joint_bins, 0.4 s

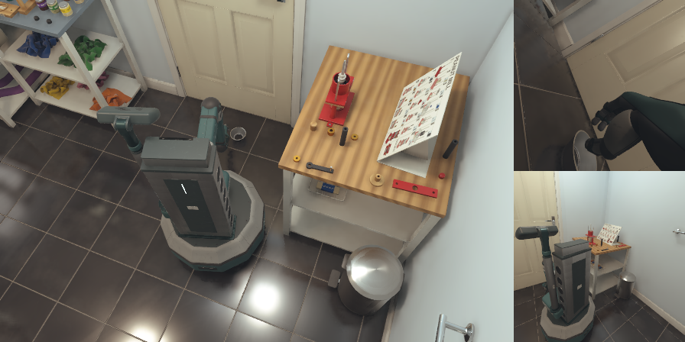R joints 1 71 115 -68 -19, 588 -9 115, 45 -21 -87, 88 25 40, 24, tips 15 27 124, 24 66 125, 6 66 125. Torso joints 51. Base. Camera -856 -416 2125, 50 9 -86, 7 -100 -6

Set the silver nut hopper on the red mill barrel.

137 127 133 130 177 66 128 128 128 128 128 128 128 128 128 128 128 128 128
